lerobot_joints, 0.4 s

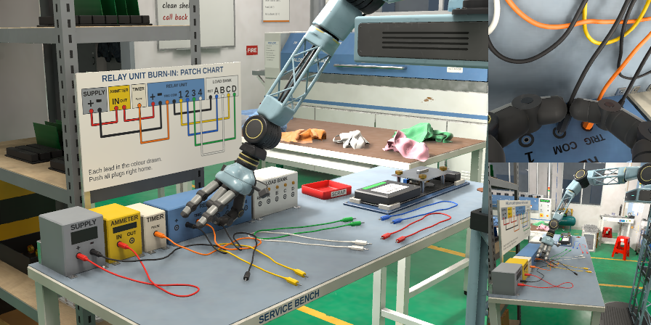R joints 24 88 33 86 -36 8 -91, 759 130 41, 18 44 -88, -28 88 38, 2, tips 0 -15 158, 30 108 170, 0 10 160, -30 106 170. Torso joints 847. Base. Camera -629 1091 571, 78 -59 -21, -61 -79 -1
{"j1.pos": 23.9, "j2.pos": 88.3, "j3.pos": 32.9, "j4.pos": 85.7, "j5.pos": -35.8, "j6.pos": 7.9, "j7.pos": -91.2, "grip.pos": 1, "thumb_x.pos": 0.0, "thumb_y.pos": -15.0, "thumb_z.pos": 158.0, "index_x.pos": 30.3, "index_y.pos": 107.5, "index_z.pos": 170.2, "middle_x.pos": 0.0, "middle_y.pos": 10.2, "middle_z.pos": 160.0, "ring_x.pos": -30.3, "ring_y.pos": 106.1, "ring_z.pos": 170.2, "t1.pos": 847.2, "forward.pos": 0.0, "left.pos": 0.0, "turn_left.pos": 0.0}

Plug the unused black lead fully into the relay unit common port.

{"j1.pos": 24.2, "j2.pos": 88.8, "j3.pos": 33.7, "j4.pos": 84.2, "j5.pos": -36.1, "j6.pos": 9.2, "j7.pos": -91.7, "grip.pos": 0, "thumb_x.pos": 0.0, "thumb_y.pos": 2.2, "thumb_z.pos": 146.9, "index_x.pos": 30.3, "index_y.pos": 97.1, "index_z.pos": 175.4, "middle_x.pos": 0.0, "middle_y.pos": -15.8, "middle_z.pos": 141.9, "ring_x.pos": -30.3, "ring_y.pos": 95.6, "ring_z.pos": 175.8, "t1.pos": 847.3, "forward.pos": 0.1, "left.pos": 0.0, "turn_left.pos": 0.0}
